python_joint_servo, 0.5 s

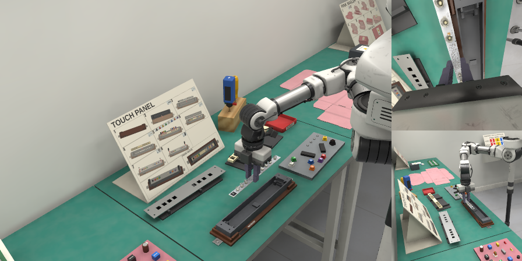R joints 62 94 -99 132 -94 81 159, 596 19 84, 1 0 -100, -100 -2 -1, 19. Torso joints 670. Base. Camera -48 893 919, 61 -60 -52, -73 -69 -6
arm.servo_j([1.084, 1.635, -1.731, 2.303, -1.637, 1.406, 2.769])
arm.gripper.move(0.019)
torso.move(0.670)
base.move(0.000, 0.000, 0.000)

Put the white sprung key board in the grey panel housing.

arm.servo_j([0.943, 1.478, -1.783, 2.368, -1.794, 1.489, 3.010])
arm.gripper.move(0.000)
torso.move(0.677)
